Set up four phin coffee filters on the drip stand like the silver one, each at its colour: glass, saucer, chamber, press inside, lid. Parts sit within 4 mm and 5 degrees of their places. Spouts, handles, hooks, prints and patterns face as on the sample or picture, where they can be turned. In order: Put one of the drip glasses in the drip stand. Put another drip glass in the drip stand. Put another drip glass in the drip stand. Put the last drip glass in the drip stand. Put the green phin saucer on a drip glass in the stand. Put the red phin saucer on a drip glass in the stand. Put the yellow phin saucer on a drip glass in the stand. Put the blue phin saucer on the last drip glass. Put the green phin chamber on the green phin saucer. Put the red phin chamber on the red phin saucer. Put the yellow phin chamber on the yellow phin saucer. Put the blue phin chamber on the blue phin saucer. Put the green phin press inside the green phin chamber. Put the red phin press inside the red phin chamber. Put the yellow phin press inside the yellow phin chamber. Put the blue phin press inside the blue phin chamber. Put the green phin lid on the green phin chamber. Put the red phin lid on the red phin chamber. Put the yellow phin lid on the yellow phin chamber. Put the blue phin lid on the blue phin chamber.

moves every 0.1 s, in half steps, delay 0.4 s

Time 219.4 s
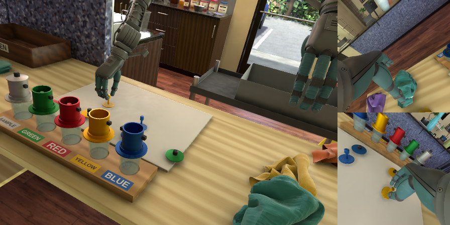C529 R464602452500600500445500416015t515532624i523562626m506562625r490540566e481519557 L571535351500600500544500590096t515512623i521394624m504394625r487393622e670488400

Rt500500499i500495500m500499500
Rt500506498i500497498m500498498
Rt501512496i499495497m500495497r500500497
Rt501515495
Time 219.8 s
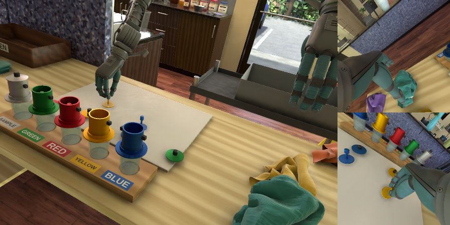C529 R464602452500600500445500416006t515535625i524556626m506557626r490540566e481519557 L571535351500600500544500590096t515512623i521394624m504394625r487393622e670488400

R500490500t501511497r500500497
R499474498r500500497
R501456485
R503440459500498500500t502510497r500500497
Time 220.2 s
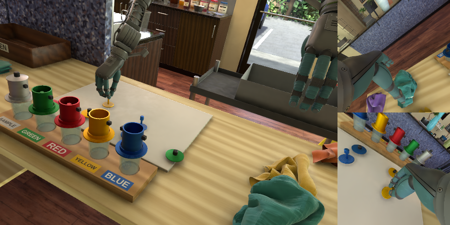C529 R464602452500600500445500416004t515537624i524555625m506557625r490540564e481519557 L571535351500600500544500590096t515512623i521394624m504394625r487393622e670488400

R506434435r500501497
R507436420500496500500i498494498
R511442412500494500500t501511496r500501497
R512448410500494500500m500494497
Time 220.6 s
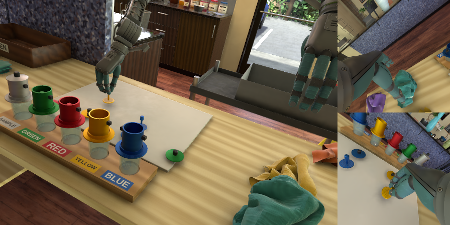C529 R464594448500600500446500416004t515537624i524555625m506557625r490540561e478517556 L571536352500600500544500590096t515512623i521394624m504394625r487393622e670488400

R512450410500494500500r500501498
R510452408500496500500t502511496
R509456406500496500500t502512496r500501499
R511458406500494500500e502504409
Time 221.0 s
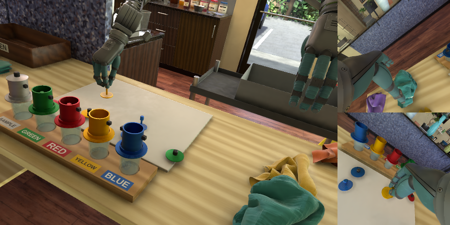C529 R466581430500600500449500414004t515537624i524555626m506557625r490542557e477521542 L571535351500600500544500590096t515512623i521394624m504394625r487393622e670488400

R511460406500494500500i499493497e504498408
R511462404498494501500t502513496e511494406
R512466401m499494497
R512470401500496500500
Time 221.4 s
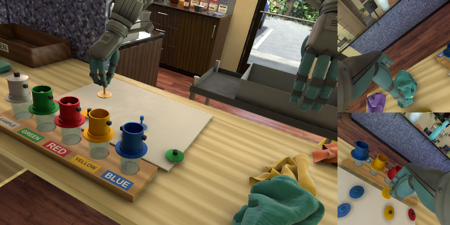C529 R469571410500600500452500412004t516537624i524555626m507556625r490543556e478524523 L571535351500600500544500590096t515512623i521394624m504394625r487393622e670488400

R511484412500496500500
R508502428498496501500
R505516452
R503516478
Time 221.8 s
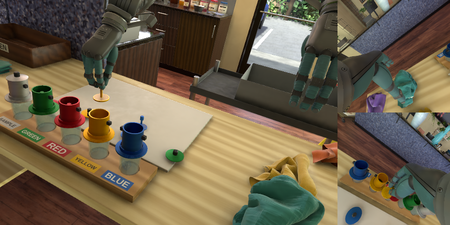C529 R471564389500600500455500410003t516537624i524555625m506556625r490543555e481521501 L571535351500600500544500590096t515512623i521394624m504394625r487393622e670488400

R501510496
hold
hold
hold
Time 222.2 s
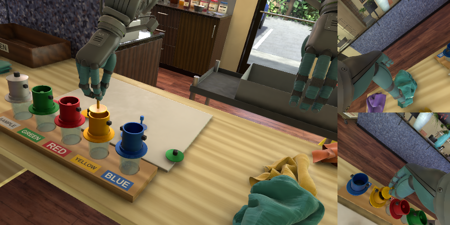C529 R473565377500600500457500410003t516537624i524555625m506556625r490543555e486519491 L571535351500600500544500590096t515512623i521394624m504394625r487393622e670488400

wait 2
R501504502
R503508503
R504514505
R503518503
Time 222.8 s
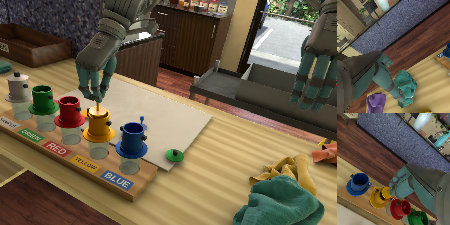C529 R473566378500600500457500410003t516537624i524555625m506556625r490543555e486519491 L571535351500600500544500590096t515512623i521394624m504394625r487393622e670488400

R501524502
R500528500
R500528500
R500526500
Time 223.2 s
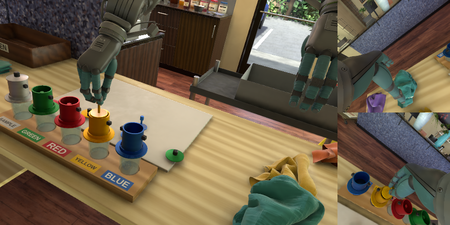C529 R473569378500600500457500410003t516537624i524555625m506556625r490543555e486520492 L571535351500600500544500590096t515512623i521394624m504394625r487393622e670488400

R500522500
R502514499
hold
R500502500
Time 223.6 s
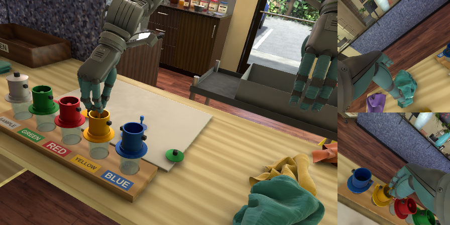C529 R473575378500600500457500410003t516537624i524555625m506556625r490543555e488521492 L571535351500600500544500590096t515512623i521394624m504394625r487393622e670488400

hold
hold
Rt501510497i498494498m500496498
Rt500503499i499498499m500498499
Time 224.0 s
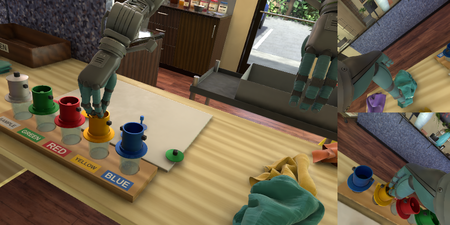C529 R473577378500600500457500410003t516537624i524555625m506556625r490543555e488522491 L571535351500600500544500590096t515512623i521394624m504394625r487393622e670488400

Rt500499500i500501500m500501500
Rt500497500i500503500m500503500
hold
Ri500502500
R501496502i500502500r500500501
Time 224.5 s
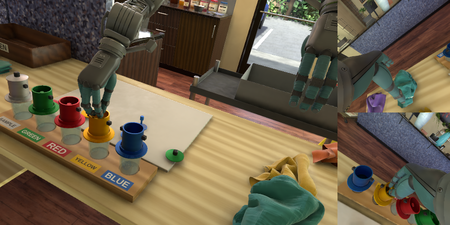C529 R473577378500600500457500410005t515536624i524555625m506557625r490543555e488522492 L571535351500600500544500590096t515512623i521394624m504394625r487393622e670488400

R504484505i500502500r500499505
R509474514r500498507
R524486542502498499500m500501500r500497507
R539506574502496499500r500499505
